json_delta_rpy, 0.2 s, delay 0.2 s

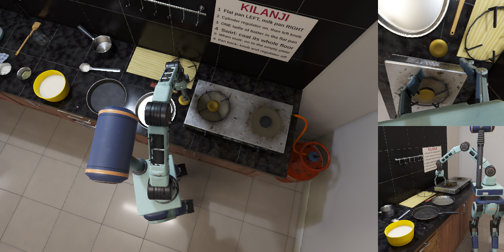R 246 541 967, 20 0 -98, 3 100 1, 102. Base. Camera 149 -59 2244, 6 28 -96, 98 -20 0

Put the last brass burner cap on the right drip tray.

{"arm": {"position": {"x": -0.8, "y": 0.5, "z": -21.9}, "rotation": {"roll": 0.1, "pitch": 0.1, "yaw": 0.1}}}
